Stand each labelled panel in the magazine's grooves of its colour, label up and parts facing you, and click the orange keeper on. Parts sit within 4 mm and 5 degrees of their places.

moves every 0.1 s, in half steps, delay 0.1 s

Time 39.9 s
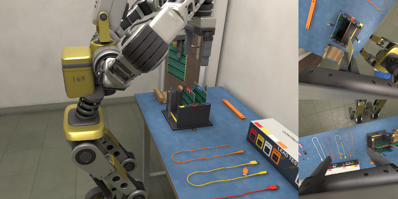C526 R537556433500600500473500596110e499535381 L535580509500600500409500460004e498531570

L494540425500534500500
L496562447500516500500
L497560474
L499542493e507510497
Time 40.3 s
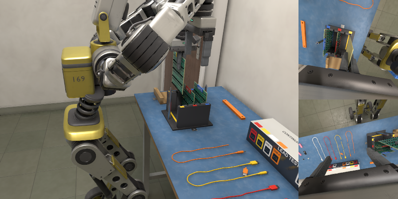C526 R537556433500600500473500596110e499535381 L534590496499600500403499476004e504535562

L500520500
L500506500
hold
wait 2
L498514501
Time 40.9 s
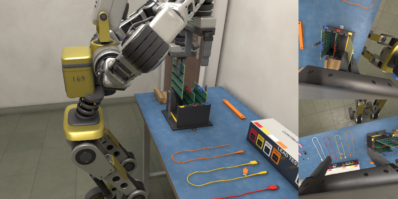C526 R537556433500600500473500596110e499535381 L534593496500600500403499475004e504536562

L500528503
L500532503
L500528500
L500526500
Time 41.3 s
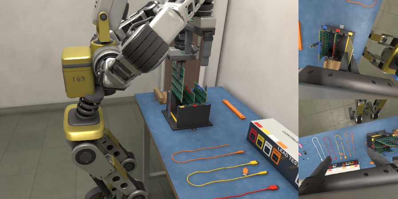C526 R537556433500600500473500596110e499535381 L534599497499600500403499475004e505538563

L500528500
L500540500
L500556500
L500572500
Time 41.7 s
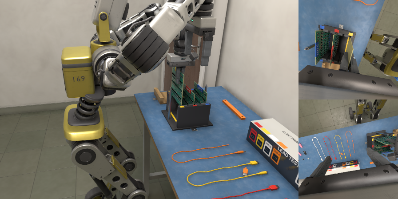C526 R536556433500600500473500596110e499535381 L534607497500600500403500475004e507542563

L500582500
L500576500
L500560500e511522491
L500538500
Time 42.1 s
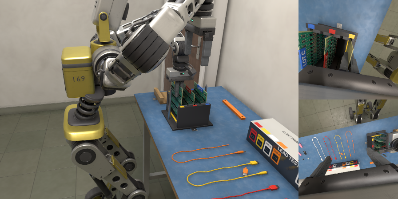C526 R537556433500600500473500596110e499535381 L534623497499600500403499475004e511549562

L500522500
hold
hold
hold
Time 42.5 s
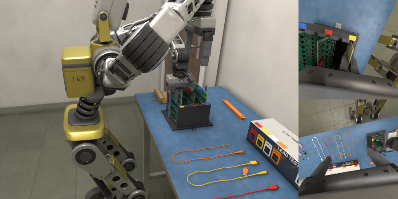C526 R537556433500600500473500596110e499535381 L534627497499600500403499475004e511550561

L500500500500500500520
hold
hold
hold
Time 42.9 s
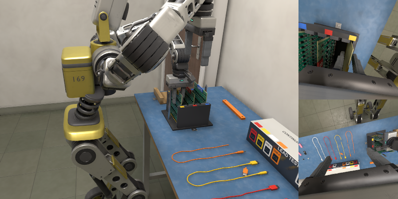C526 R537556433500600500473500596110e499535381 L534627497499600500403499475024e511550561

L500490500
L500474500
L500448500
L500416500
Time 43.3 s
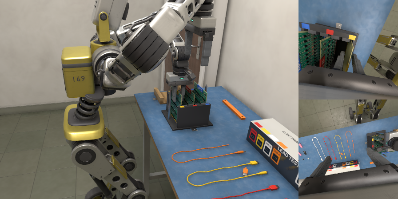C526 R537556433500600500473500596110e499535381 L534621496499600500403499475024e510547562

L501396502
L498392501
L497408500
L500436500
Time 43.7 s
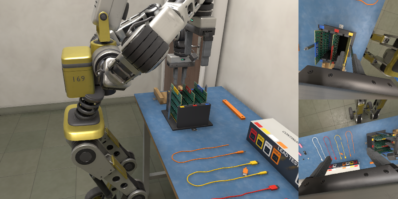C526 R536556433500600500473500596110e499535381 L534600497500600500403500475024e505538563

L500464500
L500486500
hold
hold
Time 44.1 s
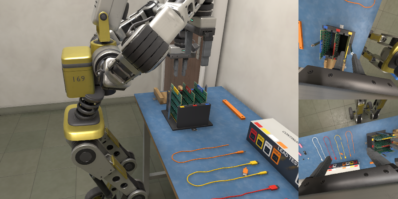C526 R537556433500600500473500596110e499535381 L534595497500600500403499475024e505537563

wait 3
B500500499
L500500503 B500500497
R499502498 B500500495
R499502498502502499500 L500500503 B500500494
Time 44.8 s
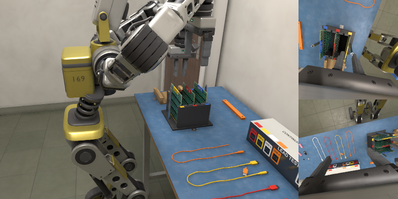C526 R536556432500600500474500597110e498535381 L534595496499600500403499476024e505537562

L498500504500498500500 B500500493
R500502500 L498500507 B501500492
R500502500 L499500508500496500500 B501500490
R500502497500502500500 L500500510 B501500489
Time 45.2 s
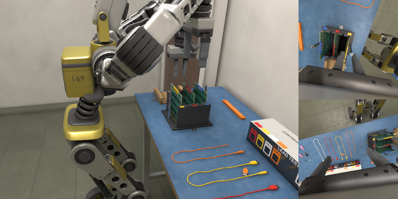C526 R535557430501600501477500597110e495536379 L534595495499600500403499477024e507537562

L499500511500496500500e493492508 B500500488
R499502498 L497500512500496500500 B500500486
R498502501500502500500 L496500514500496500500 B501500485
R500502500 L497500515500494500500 B501500484
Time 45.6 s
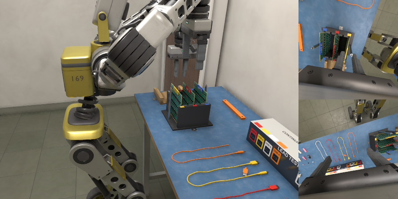C526 R532557426501600501483500598110e491536377 L534595494500600500402499478024e509535562

L499500518500494500500 B501500483
R499500498 L498500520500494500500 B501500482
L496500521500494500500 B501500481
R500502500500502500500 L496500521500494500500 B501500480
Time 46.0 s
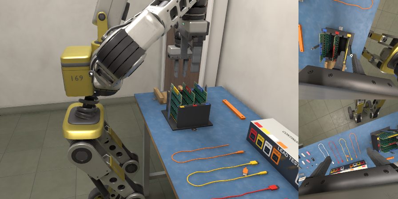C526 R529557421501600501488500599110e485537374 L534595494500600499402499479024e512535563

L496500521502492499500 B501500479
R499502498 L496500524502492499500 B501500479
L496500524501492502500 B501500478
L496500527500492503500 B502500477
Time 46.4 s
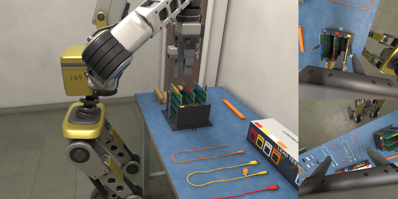C526 R525558416501600501496499600110e477537372 L534595493500600500402500479024e516535563

L496500527500492500500 B502500477
L496500527500490500500 B501500477
L496500527500490500500 B501500476
R497502500502502499500 L496500527500492500500 B501500475
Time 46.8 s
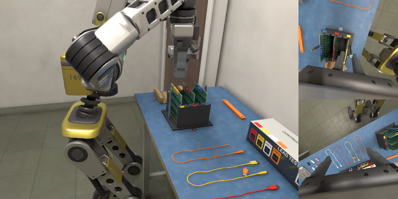C526 R520558410501600500503499600110e470537370 L534595493499600500402499479024e520535564

R500502500 L497500528500492500500 B501500475
L497500528500490500500 B501500475
L495500529500490500500 B502500476
L495500529500490500500 B502500476
